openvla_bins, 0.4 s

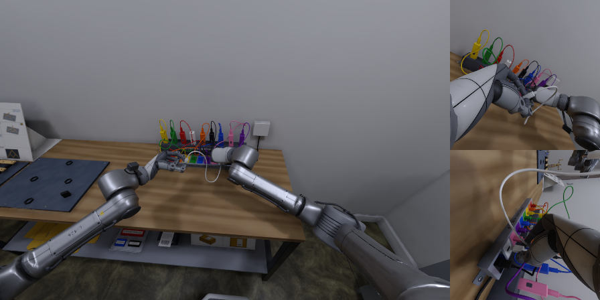R -19 32 811, 5 -3 100, -100 -4 5, 3, tips 16 37 134, 17 63 136, 7 49 68, -11 47 60. L -149 52 631, 93 15 34, 16 66 -73, 0, tips 18 -41 122, 19 -63 123, 7 -48 68, -11 -47 60. Base. Head 4 42. Camera 644, 0 -74 -67

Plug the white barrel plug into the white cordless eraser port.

128 124 132 128 128 128 0 128 128 128 128 128 128 128 128 128 128 128 128 128 128 128 128 128 128 0 128 128 128 128 128 128 128 128 128 128 128 128 128 128 128 128 128
